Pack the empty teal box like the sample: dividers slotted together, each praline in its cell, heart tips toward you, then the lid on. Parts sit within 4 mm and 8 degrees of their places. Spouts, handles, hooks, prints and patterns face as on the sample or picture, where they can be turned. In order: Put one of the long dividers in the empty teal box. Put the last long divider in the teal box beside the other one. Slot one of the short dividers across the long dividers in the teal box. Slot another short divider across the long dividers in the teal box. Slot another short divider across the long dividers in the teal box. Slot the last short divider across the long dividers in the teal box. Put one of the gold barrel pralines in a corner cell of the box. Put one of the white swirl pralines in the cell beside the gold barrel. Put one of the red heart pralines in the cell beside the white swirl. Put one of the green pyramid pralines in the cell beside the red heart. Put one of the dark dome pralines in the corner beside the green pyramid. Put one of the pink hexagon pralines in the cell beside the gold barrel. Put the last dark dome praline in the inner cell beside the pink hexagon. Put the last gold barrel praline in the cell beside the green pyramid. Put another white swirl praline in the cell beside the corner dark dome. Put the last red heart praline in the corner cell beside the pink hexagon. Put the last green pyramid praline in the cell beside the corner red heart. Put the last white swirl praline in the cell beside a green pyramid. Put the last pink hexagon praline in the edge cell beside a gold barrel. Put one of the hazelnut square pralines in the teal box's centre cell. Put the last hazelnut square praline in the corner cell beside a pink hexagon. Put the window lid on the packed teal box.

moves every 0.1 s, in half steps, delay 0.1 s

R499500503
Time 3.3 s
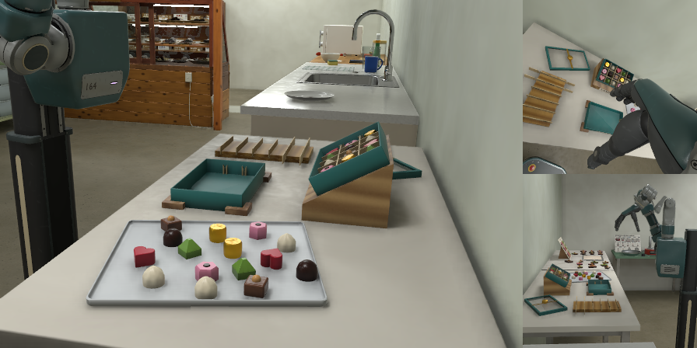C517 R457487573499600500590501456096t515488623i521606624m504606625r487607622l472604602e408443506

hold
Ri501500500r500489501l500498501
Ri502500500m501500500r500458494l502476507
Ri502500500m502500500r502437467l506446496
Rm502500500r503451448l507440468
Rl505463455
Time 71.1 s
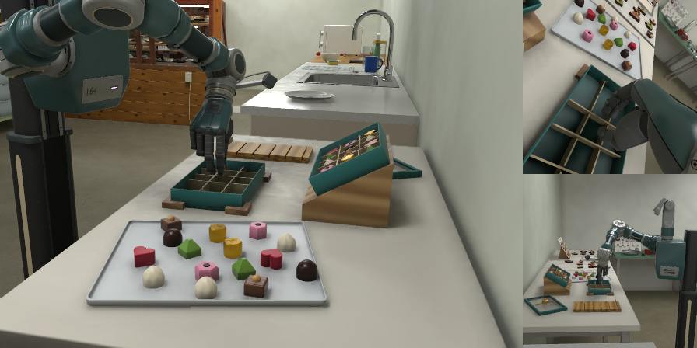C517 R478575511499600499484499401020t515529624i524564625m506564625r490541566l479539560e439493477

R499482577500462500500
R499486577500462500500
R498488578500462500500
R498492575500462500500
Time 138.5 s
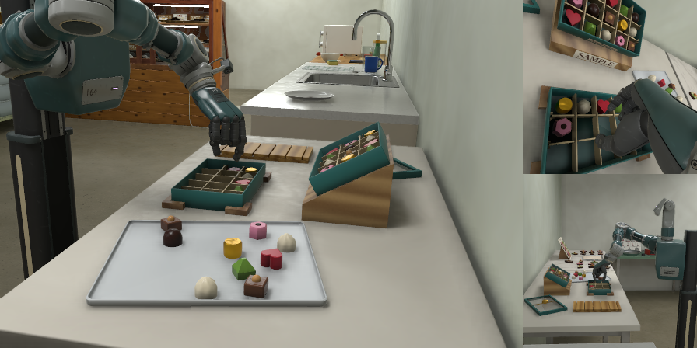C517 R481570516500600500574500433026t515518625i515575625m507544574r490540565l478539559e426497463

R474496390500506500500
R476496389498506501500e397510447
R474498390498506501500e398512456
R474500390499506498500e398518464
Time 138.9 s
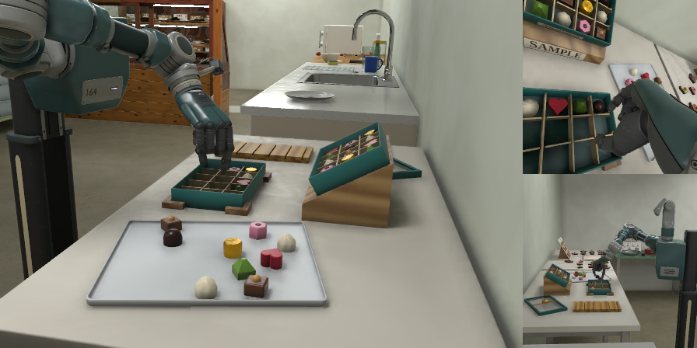C517 R476569493500600501572501430026t515518625i515575625m507544574r490540566l478539559e405499450

R476502389499506498500
R476504389498506501500
R474508390498506501500
R475510392500506500500
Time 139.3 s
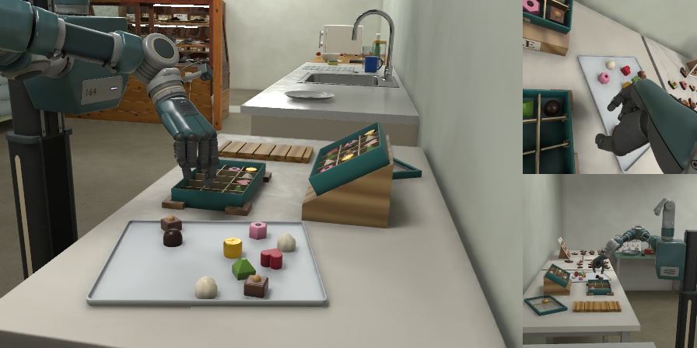C517 R471570470499600501569501427026t515518625i515575625m507544574r490540566l478539559e386503444

R477514398500506500500
R480518410
R484522434497504499500e466514498
R488522460
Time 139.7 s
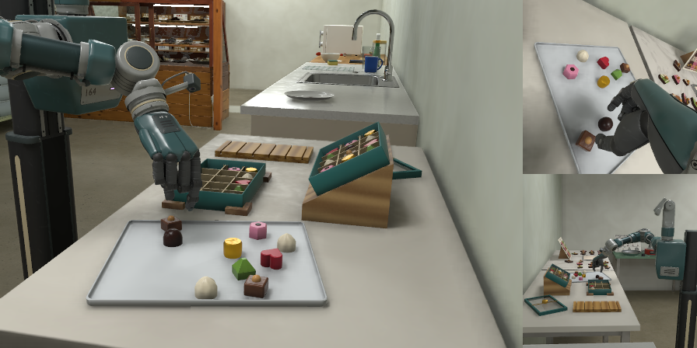C517 R467573448499600501566501425027t515518625i515575625m507544574r490541566l478539559e372509442

R495514482
R498506497
hold
hold
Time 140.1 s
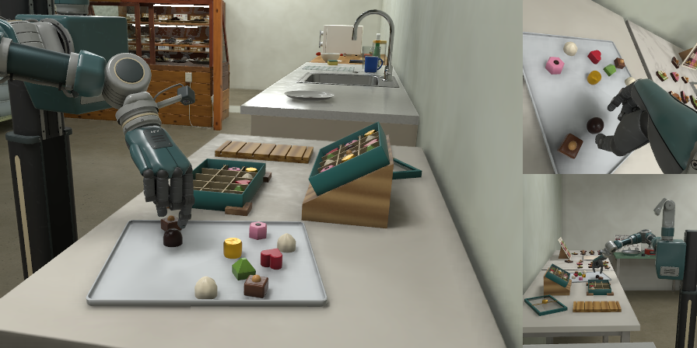C517 R465577442499600500565501424027t515518625i515575625m507544574r490541566l478539559e370510442

hold
R500516504t500503500i500497500
R500532504t500506500i500495500
R499534503i500495500
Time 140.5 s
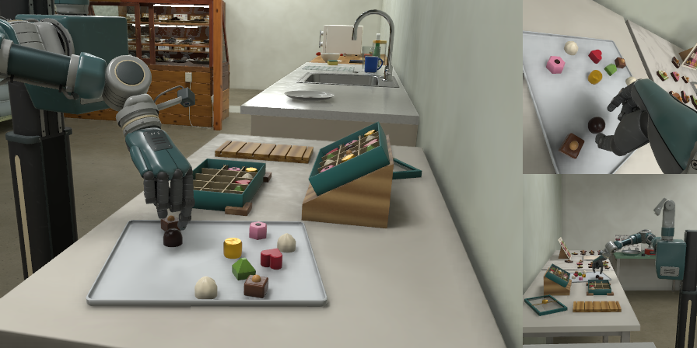C517 R465578442500600500565500424026t515518625i515575625m507544574r490541566l478539559e370510442

R499520503t500505500i500495500
R499510503t500504500i500495500
Rt500504500i500495500
Rt500505500i500495500
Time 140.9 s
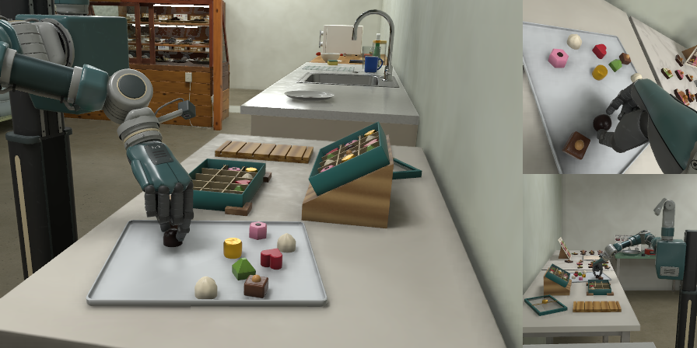C517 R465583442500600500565500424016t515525625i515568625m507544574r490541566l478539559e371512442

Rt500505500i500495500
Rt500502499i500498499
Rt500504499i500496499m500500498r500500498l501500499
Rm500500497r500500497l501500498
R499496503t501506499i501494499m500500497l500500497
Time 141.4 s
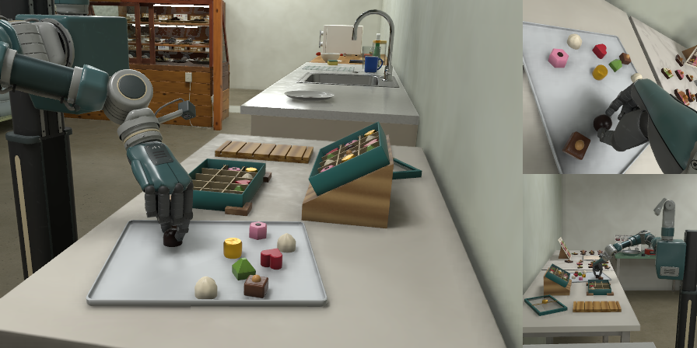C517 R465583442500600500565500424012t515527625i515565625m507544574r490541565l479539559e371512442

R499486503t500506499m500500497r500500497
R500472507m500500497l500500498
R504460524r500501498
R510454548
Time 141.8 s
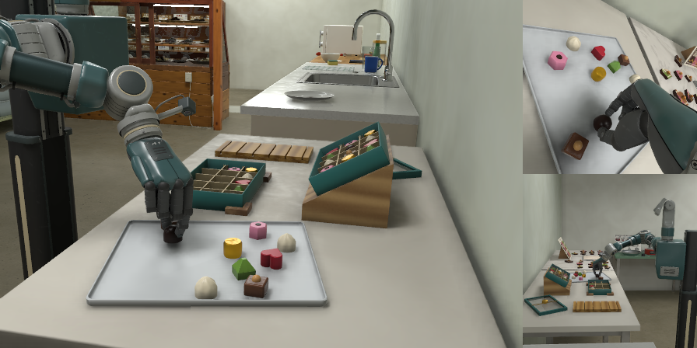C517 R466581443500600500565500424011t515528625i515564626m507544570r490540562l478540556e371511442

R517458577500502500500e538472504
R520466597501504502500e556466506
R522476607501506502500e573468510
R521482610500506500500e580474513
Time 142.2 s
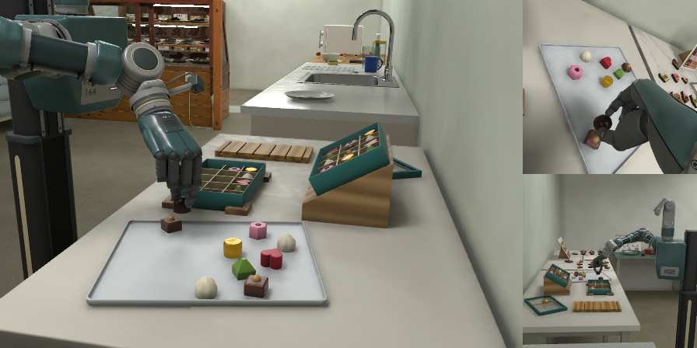C517 R468573454500600500564500423011t515528625i515564626m507544569r490541561l479540555e378506443

R522488612500504500500e588474519
R523492609500504500500e593474526
R524494611500504500500e598476534
R522496612500506500500e600482540
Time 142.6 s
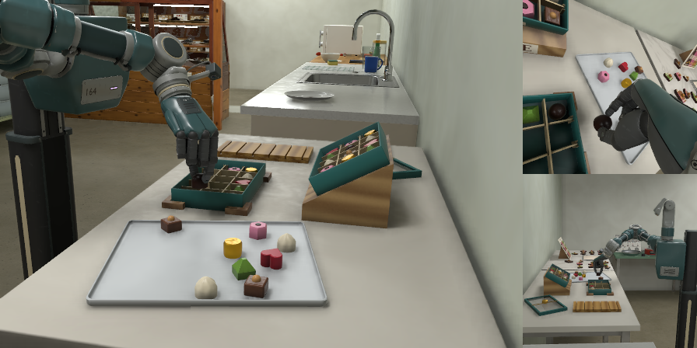C517 R473570479500600500561500421011t515528625i515564626m507544569r490541561l479540555e396500447

R522498612e601486549
R521502610500504500500e598488556
R523506609501504502500
R522510607503506501500
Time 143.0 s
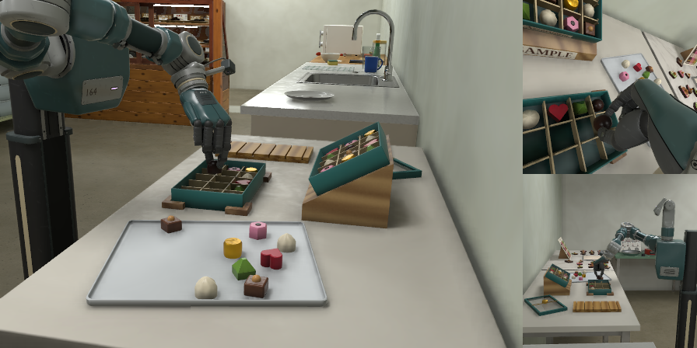C517 R478569501500600500559500419011t515528625i515564626m507544569r490541561l479540555e418496457

R519518595
R515524578500502500500
R510528548
R502528522
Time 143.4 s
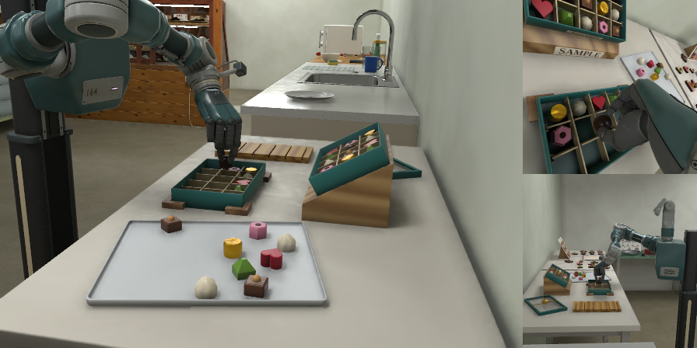C517 R482573520499600500556501417011t515528625i515564626m507544569r490541561l479540555e435498471

R499518506
hold
hold
hold
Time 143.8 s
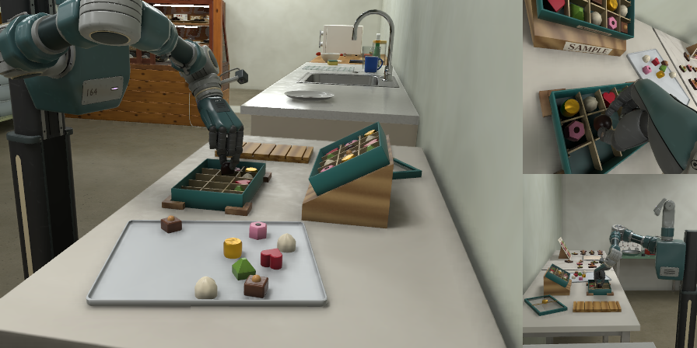C517 R482577523499600500556501417011t515528625i515564626m507544569r490541561l479540555e438500473

R500512500499502498500t501503499i500498499
R500524500t500501500i500499500
R500524500t500499500i500501500
R499510503t500498500i500502500
R498496504t500497500i500502500
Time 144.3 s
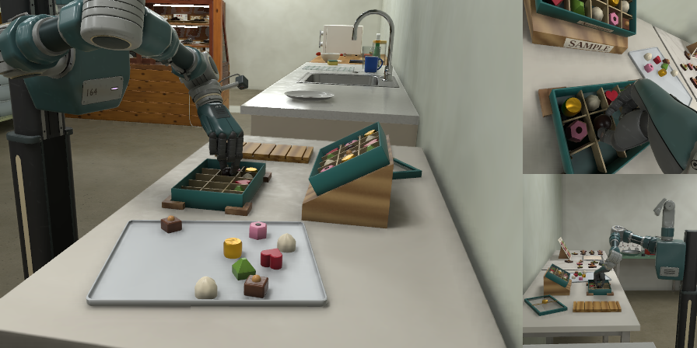C517 R483580523500600500555500417012t515527625i515565626m507544569r490541561l479540555e438503473

R498486504t500497500i500503500
R499476503t500495500i500506500m500500502r500500502l500500502
R499468503i500505500r500499503
R499462503t500498500m500500502r500498503
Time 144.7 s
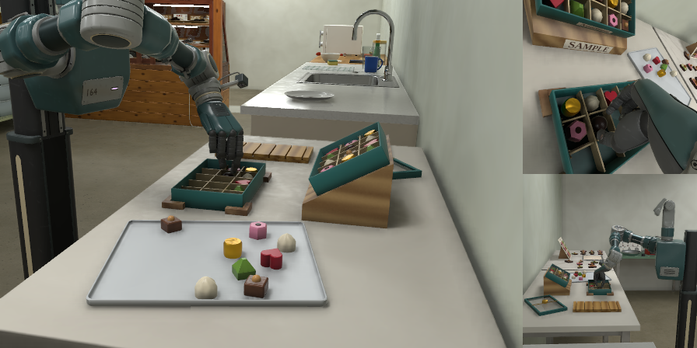C517 R483579523500600500555500417016t515525625i515568626m507544569r490541561l479540555e438501473

R499464503m499500504r500499503l500500502
R498478501
hold
Rm500500501l501500501
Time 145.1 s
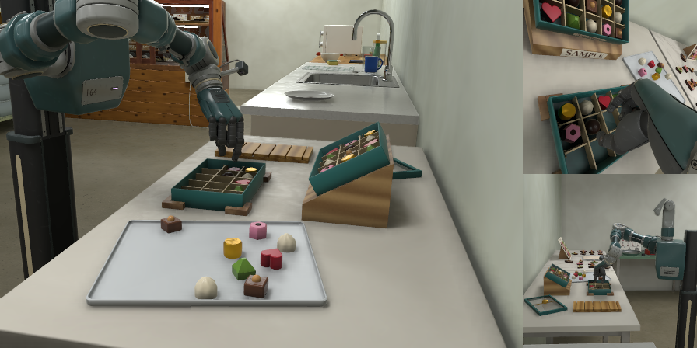C517 R483572523500600500555500417021t515522625i515572626m506544573r491540565l478539558e436498473

Rr500500501
R499498503
hold
R500500504500498500500t500506500i499494500
R503502505500494500500
R506502506500488500500t500506500i500493500
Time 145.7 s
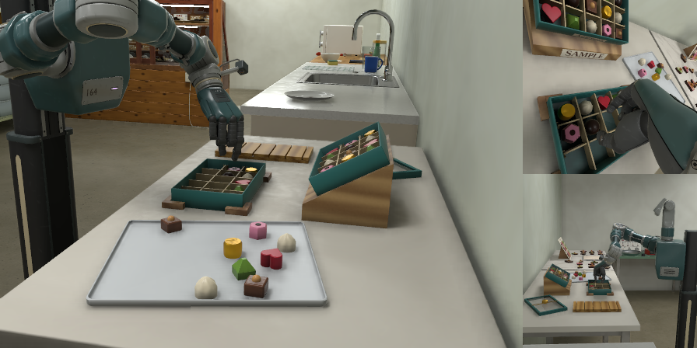C517 R483572523500600500556500417019t515523625i515571626m506544574r491540566l479539559e436498472

R509500506500482500500t500505500i500493500
R513502509500476500500t500505500i501493500
R515502509500470500500t500505500i501493500
R516502511499466498500t500505500i501493500
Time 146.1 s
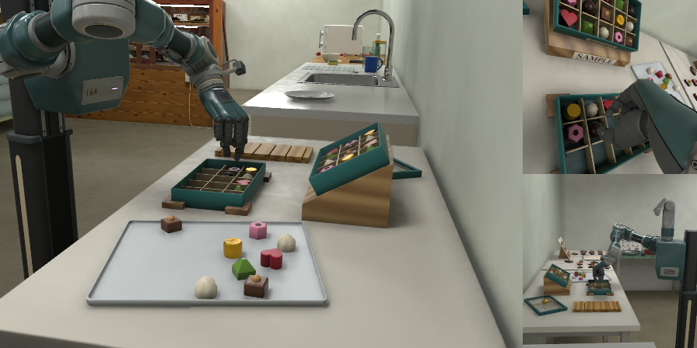C517 R485572524500600500565501424008t515530625i515562626m506544574r491540566l479539559e435498471

R516500511499464498500t500505500
R516502511500464500500t500503499i500495499
R518502510500464500500t500503499i500499499
R519504511500464500500t500502500
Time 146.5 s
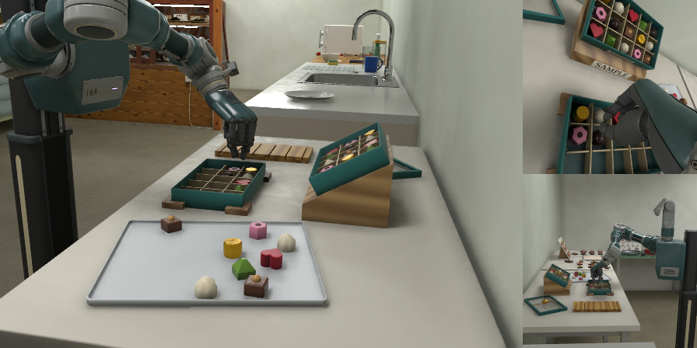C517 R489573525500600500584500445000t515536624i516554626m506544574r491540566l479539559e433498469

R519504511500464500500
R516506511500466500500
R515508509500470500500
R513512509499474498500e496506493
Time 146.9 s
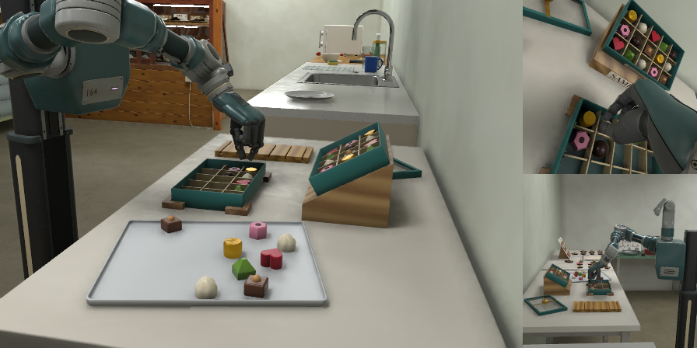C517 R493574527499600500595501468000t515538625i516555625m506544574r491540566l479539559e431500466

R509518506499480498500e498506497
R503516505500488500500e498506497
Re498506497
hold
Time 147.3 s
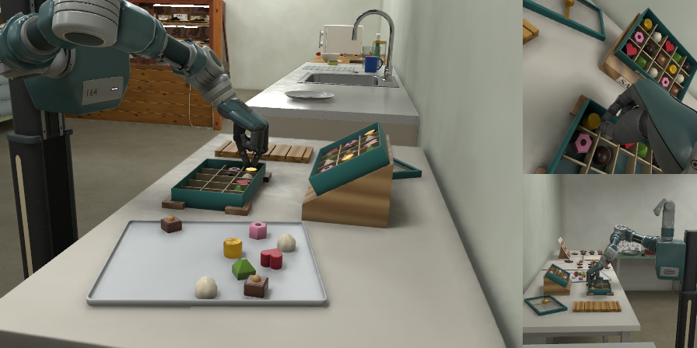C517 R495577528500600499598500479000t515538625i516555625m506544574r491540566l479539559e430501465

R499500503
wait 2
R499508503
R499516503
R499518503
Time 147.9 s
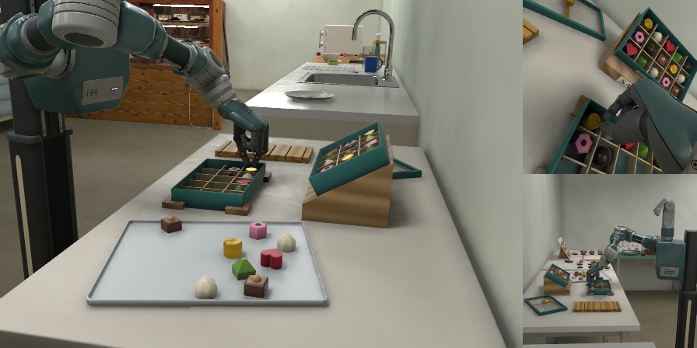C517 R495578528500600500598500480000t515538625i516555625m506544574r491540566l479539559e431501465

R499512503
R499506503
hold
hold
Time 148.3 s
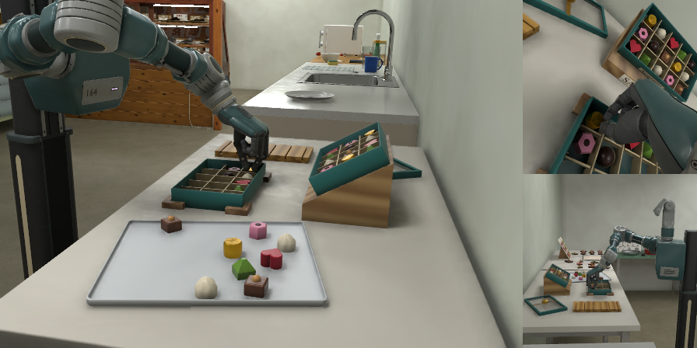C517 R495580528500600500598500480000t515538624i516555625m506544574r491540566l479539559e431503465

hold
R499502503
R500502504t500499500
R502502506
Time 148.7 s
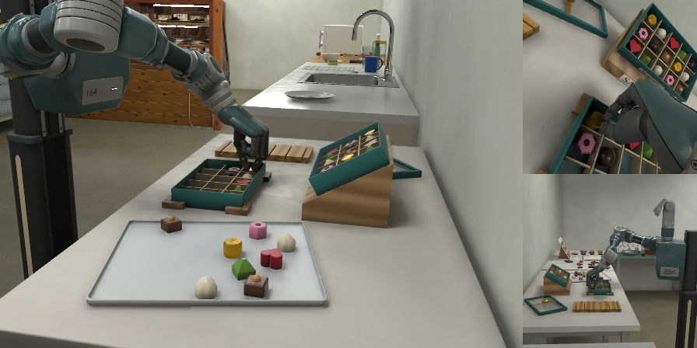C517 R495580528500600500598500480000t515538624i516555625m506544574r491540566l479539559e431503465

R503502508
hold
R500502504
Rt501501500
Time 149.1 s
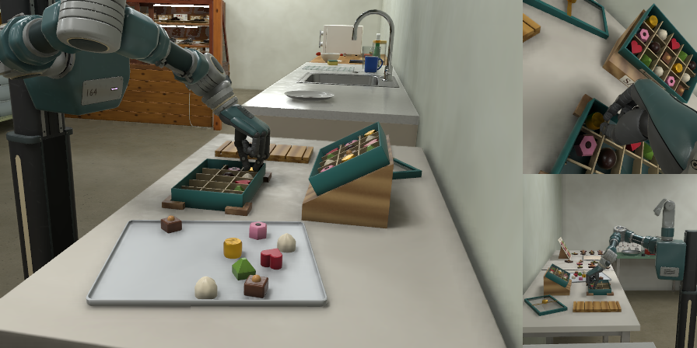C517 R495580529500600500598500480000t515537624i516555625m506544574r491540566l479539559e432503466

R499498503
R499496503i500501501
R499484503
R499472503
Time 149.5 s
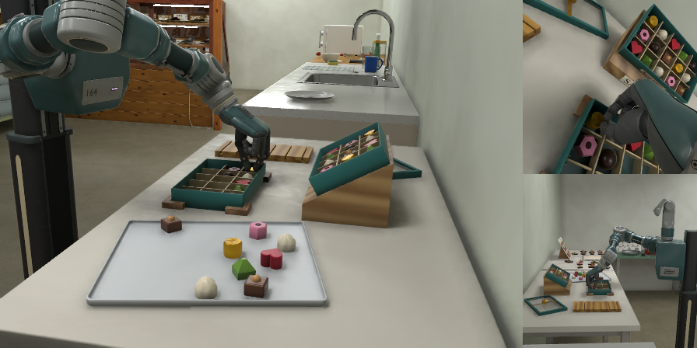C517 R496580529500600500598500480000t515538624i516556625m506544574r491540566l479539559e432503466

R499462503
R499460503
R499464503
R499474503
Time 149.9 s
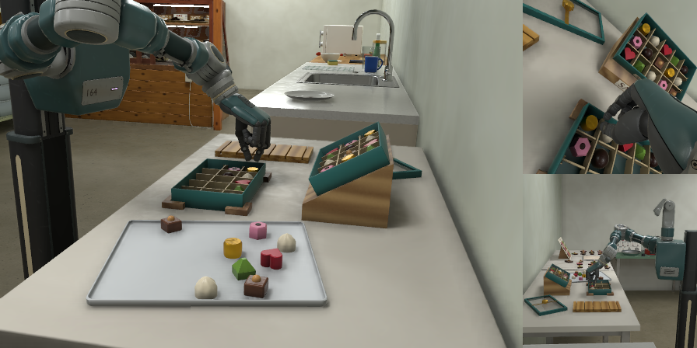C517 R496574529500600500598500480000t515538624i516556626m506544574r491540566l479539559e430499466

R498488501
hold
hold
hold
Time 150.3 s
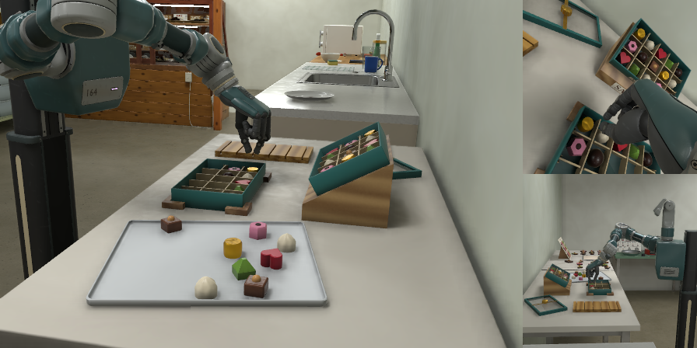C517 R496570528500600500598500480000t515538624i516556626m506544574r491540566l479539559e430497466

R496500505500496500500t499495500i499504499
R491502508500490500500i499505499
R485506510500482500500t500496500
R480508510500478500500
R475510514500472500500
